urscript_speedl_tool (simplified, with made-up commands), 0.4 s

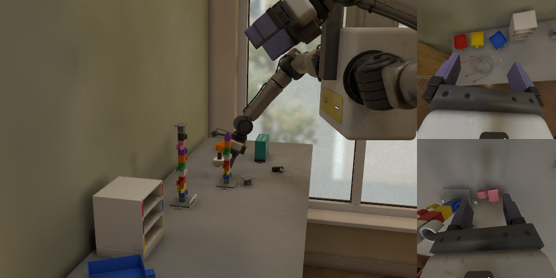R 84 576 1808, -35 93 -6, 8 9 99, 60. L 102 36 829, -76 63 17, 41 26 87, 94. Base. Camera 643, 0 25 97, 100 0 0

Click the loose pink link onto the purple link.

right: speedl(in_tool([-0.025, 0.003, 0.068, 0.00, 0.00, 0.00]), a=5)
right: rq_move(93)
left: speedl(in_tool([0.000, 0.000, 0.000, 0.00, 0.00, 0.00]), a=5)
left: rq_move(0)
set_base([0.000, 0.000, 0.000])
